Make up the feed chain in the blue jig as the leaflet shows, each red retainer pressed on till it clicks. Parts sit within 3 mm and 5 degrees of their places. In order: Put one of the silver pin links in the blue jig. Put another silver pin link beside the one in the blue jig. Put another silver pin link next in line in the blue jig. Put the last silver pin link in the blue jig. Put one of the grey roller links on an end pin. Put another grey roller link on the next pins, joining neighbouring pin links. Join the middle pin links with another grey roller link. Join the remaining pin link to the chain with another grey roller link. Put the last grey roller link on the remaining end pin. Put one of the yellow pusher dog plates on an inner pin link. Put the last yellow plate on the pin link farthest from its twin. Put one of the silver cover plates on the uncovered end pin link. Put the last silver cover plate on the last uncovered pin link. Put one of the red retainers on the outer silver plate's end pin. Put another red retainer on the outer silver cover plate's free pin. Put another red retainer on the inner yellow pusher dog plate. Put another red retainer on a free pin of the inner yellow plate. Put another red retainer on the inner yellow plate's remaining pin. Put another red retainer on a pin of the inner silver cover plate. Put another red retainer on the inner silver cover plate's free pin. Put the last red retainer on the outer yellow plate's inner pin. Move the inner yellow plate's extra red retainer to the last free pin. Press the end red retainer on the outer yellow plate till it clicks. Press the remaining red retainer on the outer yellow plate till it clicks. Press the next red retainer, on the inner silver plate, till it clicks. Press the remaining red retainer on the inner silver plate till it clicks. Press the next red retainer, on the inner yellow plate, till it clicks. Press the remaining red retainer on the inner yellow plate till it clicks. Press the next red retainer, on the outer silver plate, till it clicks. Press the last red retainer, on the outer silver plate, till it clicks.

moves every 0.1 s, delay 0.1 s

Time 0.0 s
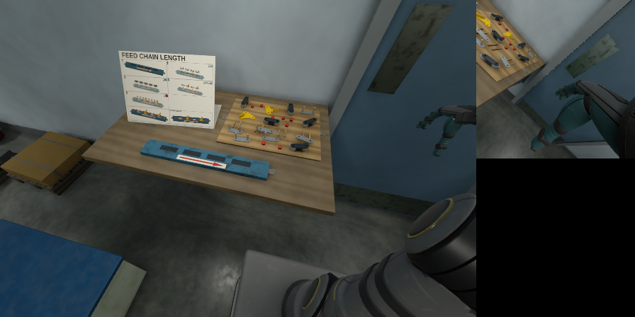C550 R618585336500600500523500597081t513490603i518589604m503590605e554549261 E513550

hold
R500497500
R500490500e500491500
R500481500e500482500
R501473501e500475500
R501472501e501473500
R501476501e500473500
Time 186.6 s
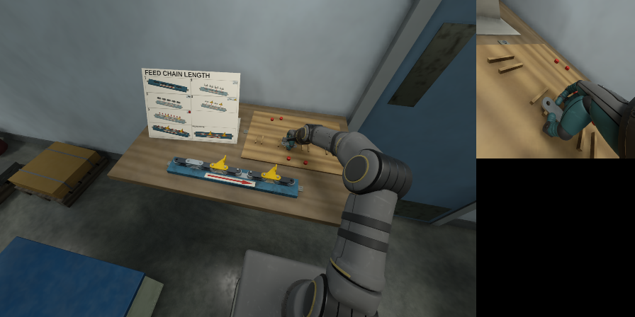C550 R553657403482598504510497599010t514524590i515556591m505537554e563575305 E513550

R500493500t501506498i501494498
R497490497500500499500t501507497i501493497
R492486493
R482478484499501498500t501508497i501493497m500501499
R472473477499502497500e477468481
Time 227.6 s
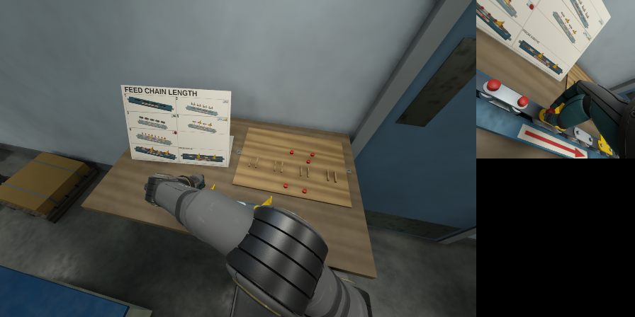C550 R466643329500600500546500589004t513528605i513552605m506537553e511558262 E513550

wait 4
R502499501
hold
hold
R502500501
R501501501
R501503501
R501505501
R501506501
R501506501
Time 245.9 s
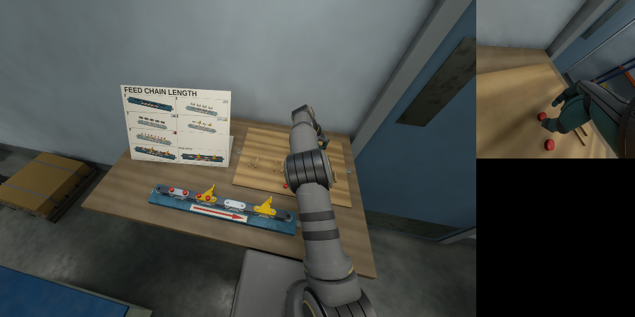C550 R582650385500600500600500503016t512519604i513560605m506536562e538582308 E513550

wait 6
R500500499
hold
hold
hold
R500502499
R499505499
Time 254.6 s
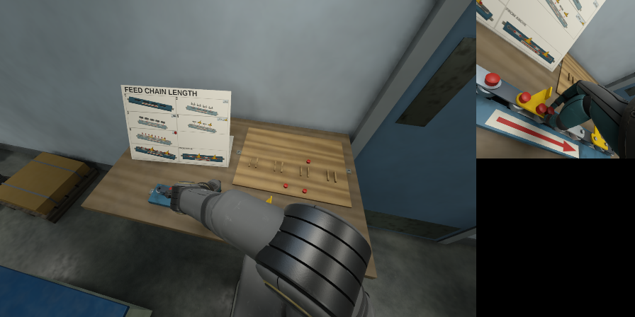C550 R479646327500600500547500589007t513526605i513553606m506538553e518553260 E513550

Ri500504500m500499504
Rm500500505
Rm499500505
R501497501m499500505
R501492501m500500502
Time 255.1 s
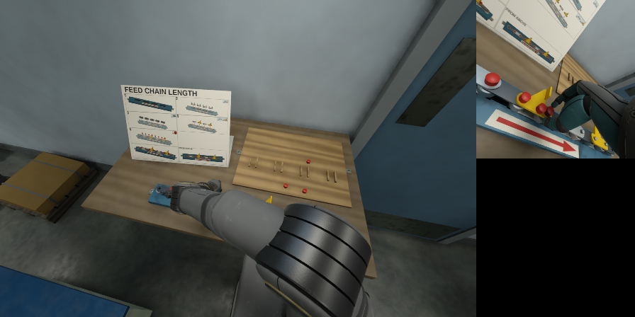C550 R479646327500600500547500589013t513521605i513558606m506537558e518553260 E513550

R503486503500499500500t500498500i500502500m500500502
R508482506500497500500m500500502
R517483513500494500500t500498500
R527488521500490500500
R537493530500485500500
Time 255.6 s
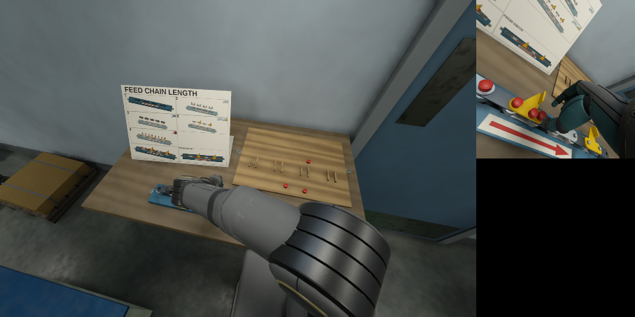C550 R481641328500600500544500590016t513520604i513560606m505537562e522552260 E513550

R546497537500481500500
R553499541500479500500
R556500542500478500500
R556500540500478500500
R556499538501478500500
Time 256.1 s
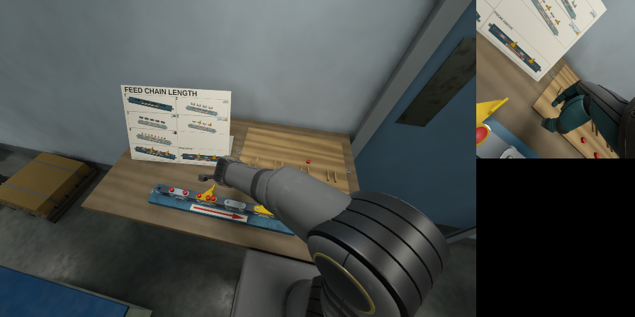C550 R499640343500600499519501598016t513519604i513560606m505537562e532549262 E513550

R554499535501479500500
R552499532501480500500
R550499529501481500500
R551499527501481499500
R553499525501480500500
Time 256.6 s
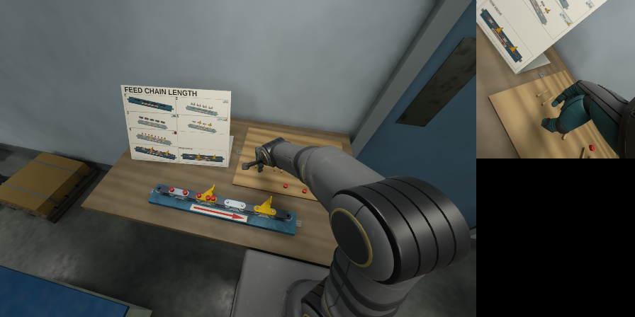C550 R523640358500600499486501599016t513519604i513560606m505537562e541550270 E513550

R556499525501479500500
R559498524501478501500
R560498522501477501500
R561499520501477500500e533517525
R561503518501477500500
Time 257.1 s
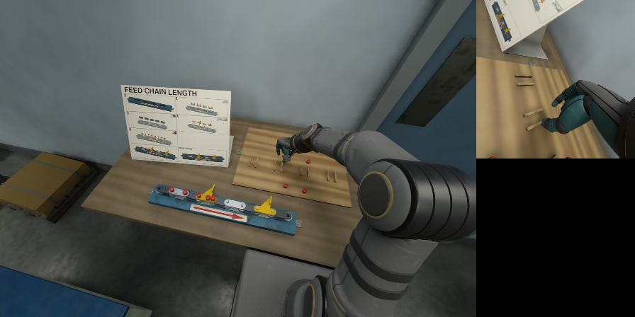C550 R544639367500600499460501592016t513519604i513560606m505537562e554552277 E513550

R561508516500477500500
R557518513500479500500
R551526511500482500500
R539528508501486500500
R527524506501490500500
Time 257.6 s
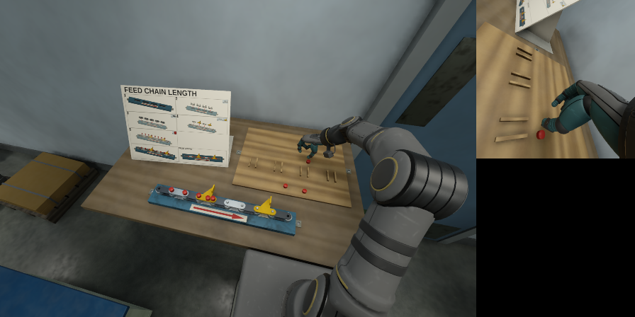C550 R568643374500600500434500575016t513519604i513560606m505537562e568563289 E513550

R515515503
R507507501
hold
hold
hold
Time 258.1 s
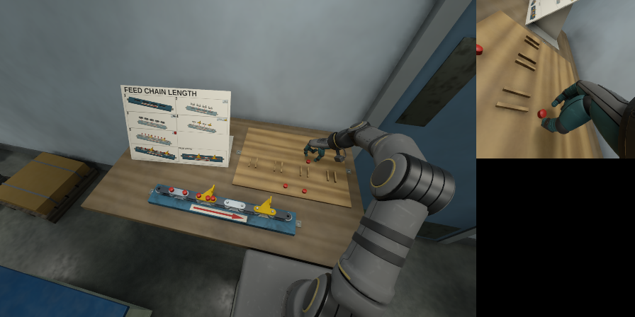C550 R575650375500600500427500569016t513519604i513560606m505537562e573570293 E513550

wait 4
R500500499
R499500499
hold
hold
hold
R500502500499499500500
R499505500
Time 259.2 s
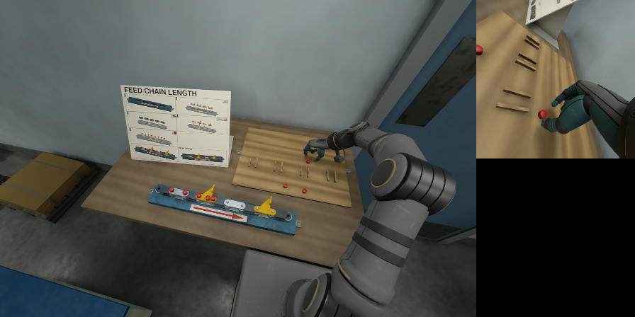C550 R575650375500600500427500568016t513519604i513560606m505537562e573570293 E513550

R499510500
R499513500
R499513500
R500510500t500503500i500496500
R500506500t500505500i500494500
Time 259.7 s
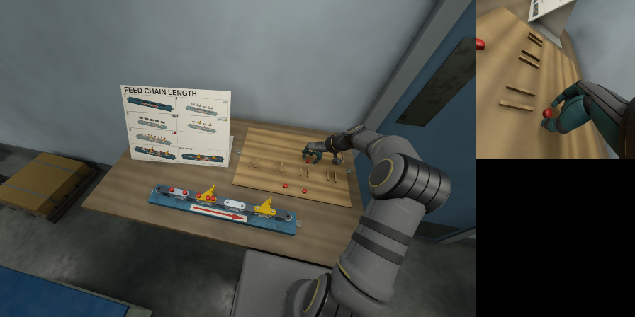C550 R575654375500600499427500568016t513519604i513560606m505537562e574571294 E513550

Rt500505500i500494500
R500501500t500505500i500493500
Rt500504500i500493500
Rt500504500i501493500
Rt500501500i501496499
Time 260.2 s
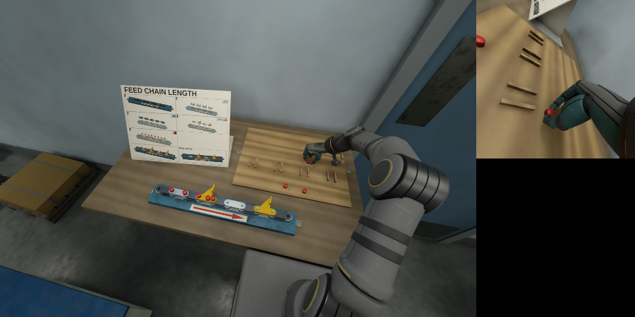C550 R574655375500600500427500568006t513525605i513551606m505537562e574572294 E513550

Rt500506498i501493497m500500499
Rt501509497i501491496m500500497
Ri501493497
Rt501510498i501492498m500500497
Rm500500497
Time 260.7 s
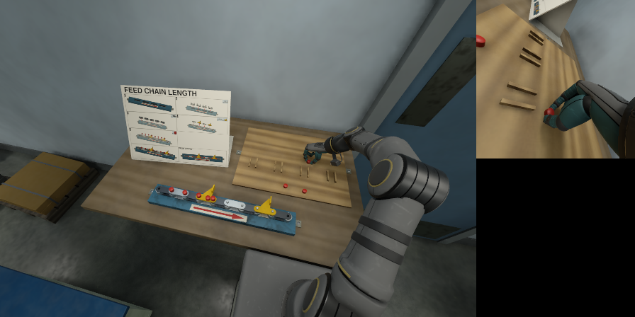C550 R575655375500600500427500568005t513526604i513549605m505537560e574572294 E513550

hold
R498497498500499500500
R494493496500497500500m500500497
R486484491500492500500
R476474485500487500500
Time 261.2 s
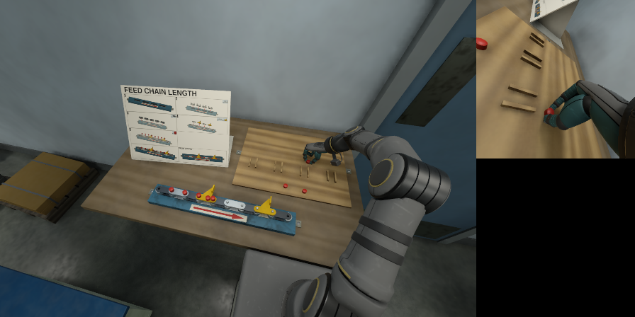C550 R573654374500600500424500566005t513526605i513550606m505537555e573571293 E513550

R465468478500481500500m500500498
R455469472500475500500
R448476468500472500500
R445485466499470500500
R444493465499469500500
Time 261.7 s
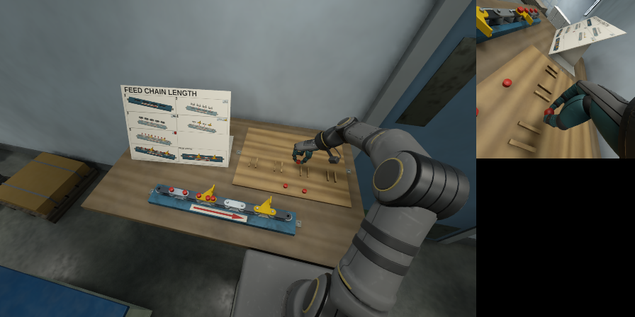C550 R557643364500600500409500541005t513526605i513550606m505537554e568563288 E513550

R444497465499469500500
R444499465500469500500
R445500465500469501500
R445500465499469501500
R445500465499470501500
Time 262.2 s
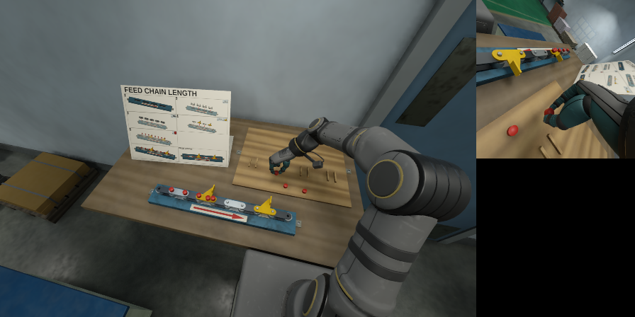C550 R533642350501600501400501497005t513526605i513550606m505537554e562558285 E513550

R444499465499470500500
R445499465500470500500
R445499465500470500500
R446500465500470501500
R448500467499471501500
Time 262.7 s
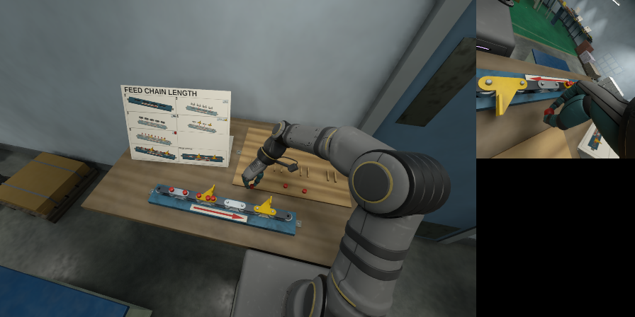C550 R510642335501600500411501454005t513526605i513550606m505537554e555557285 E513550

R454499471499474501500
R464499477500479500500
R475499484500486500500
R485499490500492500500
hold
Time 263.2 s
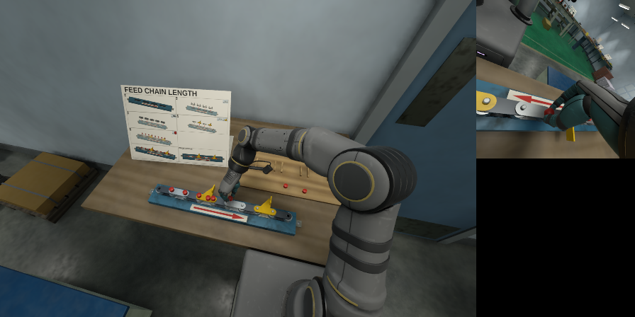C550 R493642325500600500430500428005t513526605i513550606m505537554e549558288 E513550

R498500498
hold
hold
hold
R501499500
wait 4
R500501500
R500503501
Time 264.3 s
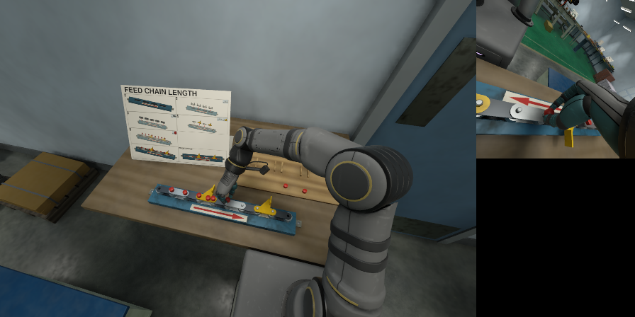C550 R492642324500600500431500427005t513526605i513550606m505537554e548558289 E513550

R500505501
R500506500
R500506500
R500505500
hold
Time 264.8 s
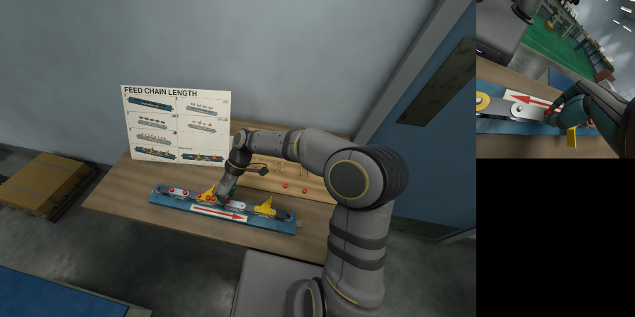C550 R491644324500600500431500427005t513526605i513550606m505537554e548559290 E513550

R501501500
hold
hold
R501500500
hold
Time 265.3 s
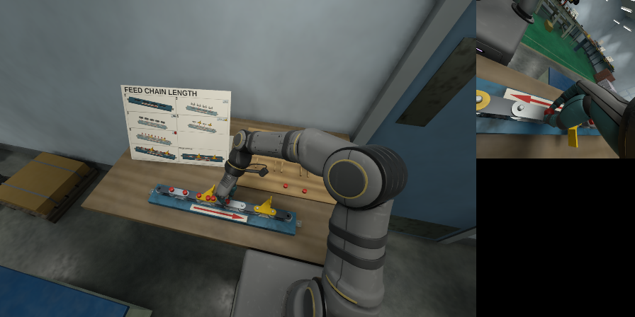C550 R491645324500600500431500427005t513526605i513550606m505537554e548560290 E513550

R501501500
R501500500t501507498i501493498m500501499
Rt500502499i500498499m500500499e497499499
R501498500t500499500i500501500m500499500
Rt500499500i500501500m500499501
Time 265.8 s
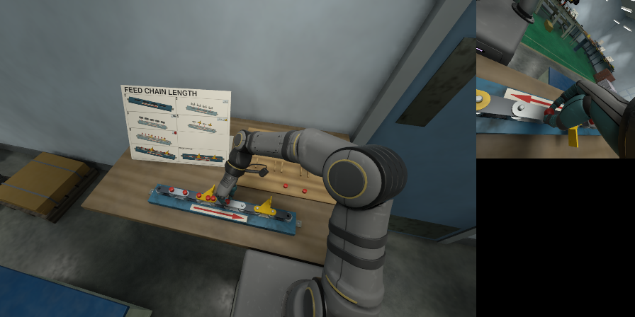C550 R491645324500600500431500427006t513526605i513551606m505538553e548560290 E513550

Rt500498500i500502500
Rt500498500i500502500
Rt500495500i499507500m500500501
Rm500500503
Rt500498500m500500503
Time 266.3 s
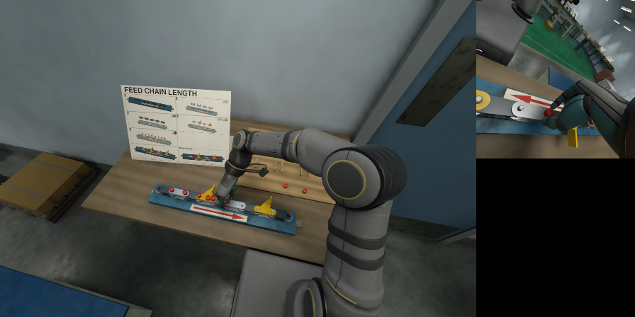C550 R491645324500600500431500427012t512522605i513556606m505537554e547559290 E513550

Ri500501500
R501497500i500499499m500500505
R501492500m500500505
R504486501500501500500t500499500i500501500
R510481504500503500500i500502500
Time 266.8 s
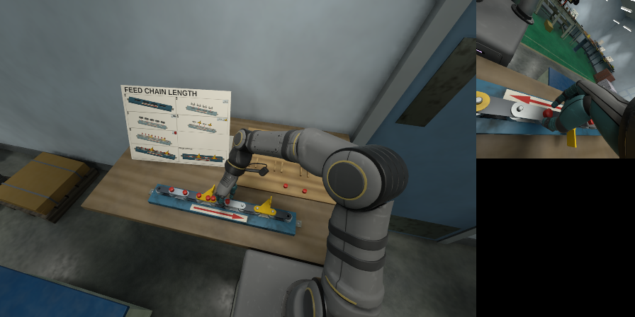C550 R492643324500600500431500427014t512520605i512558605m505536561e547559289 E513550

R521483508500508500500m500500501
R534488513500514500500
R546495518500519500500
R556498522500523500500
R562500525500525500500
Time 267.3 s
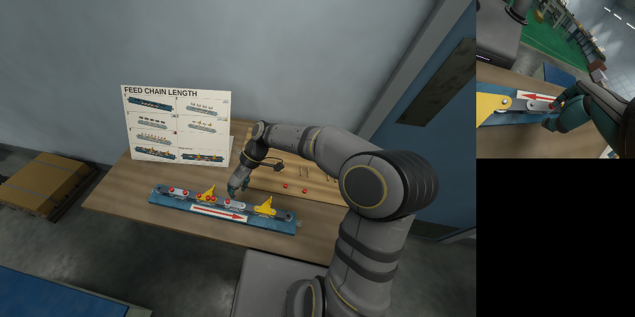C550 R503638329500600500420500440016t512520605i512559605m506536562e551555284 E513550

R564499526500526500500
R565502526500526500500
R565506526500526500500
R562514524500525500500
R556524522500523500500
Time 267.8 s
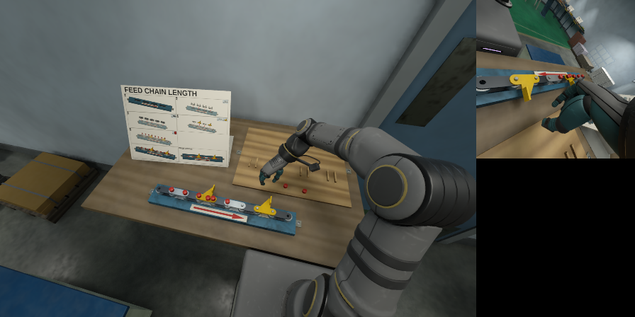C550 R530639340500600500404500474016t512520605i512560605m506536562e558555281 E513550

R546529518500519500500
R533526513500514500500
R520518507
R510509503500504499500
hold
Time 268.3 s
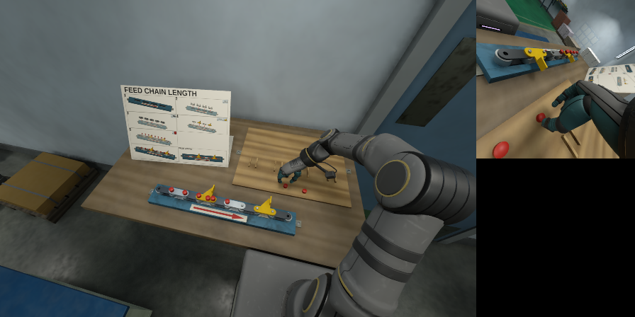C550 R545649345499600500400499496016t512520605i512560605m506536562e566559285 E513550

hold
hold
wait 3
R500502500
R500506500
R501510500
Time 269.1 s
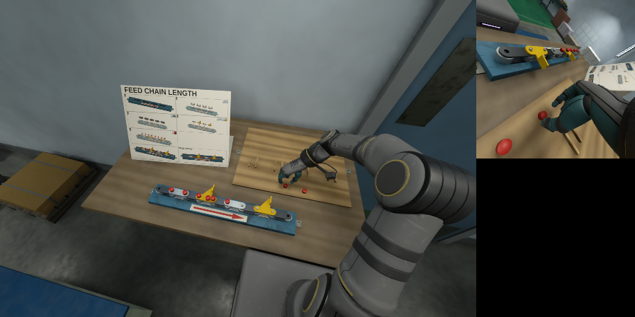C550 R546650346500600500400500497016t512520605i512560605m506536562e566559285 E513550

R501513500
R501512500
R500510500t500504500i500497500
R500506500t500507500i500495500
R501504500i500495500
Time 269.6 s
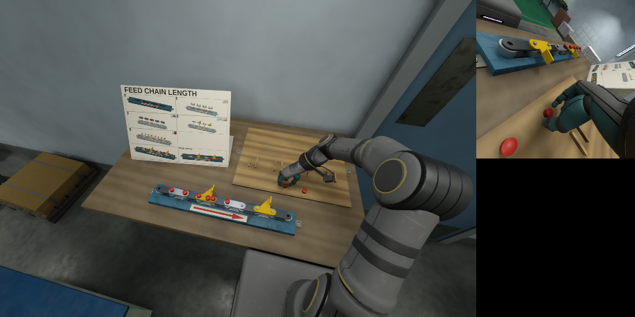C550 R546655346500600500400500497013t512521605i512558605m506536562e567561287 E513550

Rt500506500i500495500
Rt500505500i500495500
Rt500505500i501494500
Rt500502499i500498499
Rt501506498i501494498m500500499
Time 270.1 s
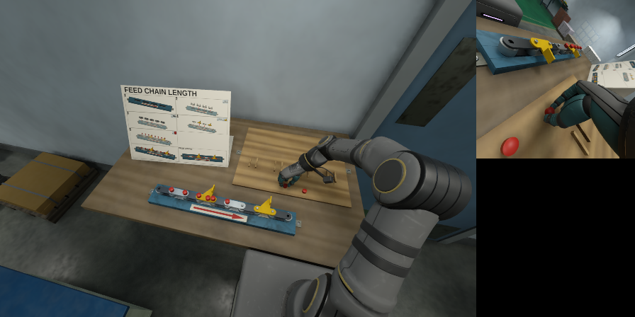C550 R546655346500600500400500497004t512528605i513553606m506536562e567562287 E513550

Rt501509497i501491497m500500497
hold
Rm500500497
Rm500500497
hold
R498497499500499500500
R494493497500497500500m500500497
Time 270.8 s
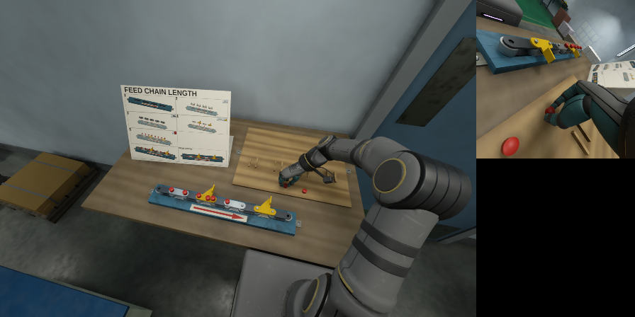C550 R546656346500600500400500497003t513529605i513552605m506537557e567562287 E513550

R487485493500493500500
R478476487500488500500
R468471481500482500500m500501498
R458469475500477501500
R451475472500474501500
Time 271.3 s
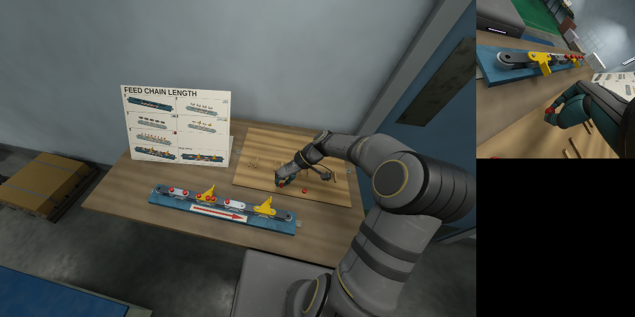C550 R539649342501600500401501485003t513529605i513552605m506537554e564558284 E513550

R448483470500472500500
R448491469500472500500
R448496469499472500500
R452499471499474500500
R457500475499477500500
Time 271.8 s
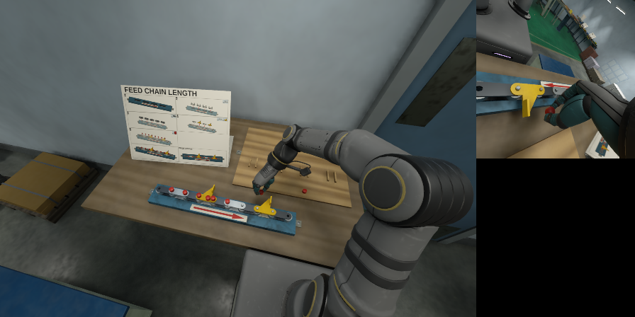C550 R518642330500600501415501448003t513529605i513552605m506538553e556554281 E513550

R466500480500482501500
R476499486500487501500
R486499491500492501500
hold
hold
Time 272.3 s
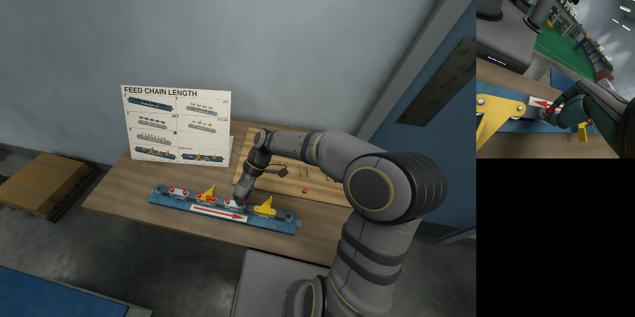C550 R504642321500600500431500427003t513529605i513552605m506538553e551555283 E513550

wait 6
R501500500
R502501501
R502502501
R503504501
R503505500
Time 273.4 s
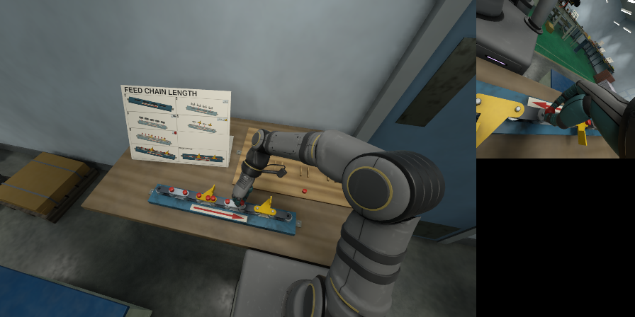C550 R504642321500600500432500427003t513529605i513552605m506538553e551555283 E513550

R502506500
R501506500
R501505501
R501503500
hold
